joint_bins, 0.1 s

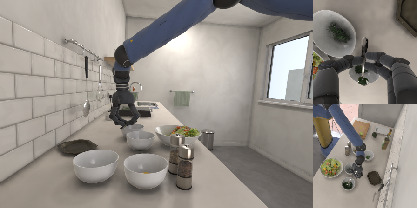R joints -56 144 -5 62 -37 48 134, 810 -846 96, -9 -14 -99, 95 -31 -4, 2, tips 0 -15 159, 15 10 159, -15 9 159. Torso joints 703. Camera 729 -28 291, -8 -99 -10, -100 8 5

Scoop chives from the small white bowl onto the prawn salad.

129 129 129 131 124 124 118 0 128 128 128 128 128 128 128 128 128 128
